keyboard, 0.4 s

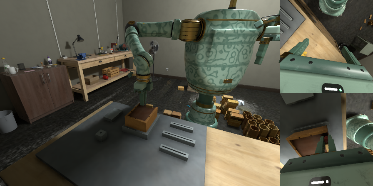R 15 311 575, 0 100 0, 46 0 89, 12. L 518 88 501, 0 100 0, 98 0 17, 110. Base. Camera 1274, 0 41 91, 100 1 0

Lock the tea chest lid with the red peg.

R> f8 z19
